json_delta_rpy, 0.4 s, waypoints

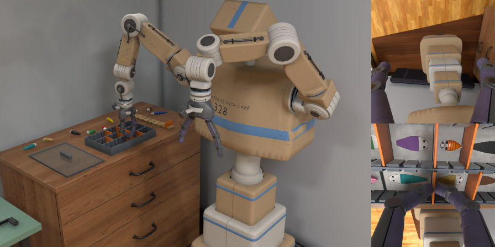R 106 -565 43, -5 0 -100, -100 -1 5, 0, tips 0 -6 145, 0 8 146. L 401 81 294, 0 0 -100, 0 -100 0, 126, tips 0 75 146, 0 -74 147. Base. Camera 1336 832 856, -70 -60 -38, -65 76 0

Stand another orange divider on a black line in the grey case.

{"right": {"position": {"x": -0.3, "y": 0.0, "z": -5.6}, "rotation": {"roll": 0.0, "pitch": -0.1, "yaw": 0.0}, "thumb": {"thumb_x": 0.0, "thumb_y": 11.1, "thumb_z": -5.1}, "index": {"index_x": 0.0, "index_y": -17.0, "index_z": -9.1}}, "left": {"position": {"x": -0.1, "y": 0.1, "z": 0.0}}}
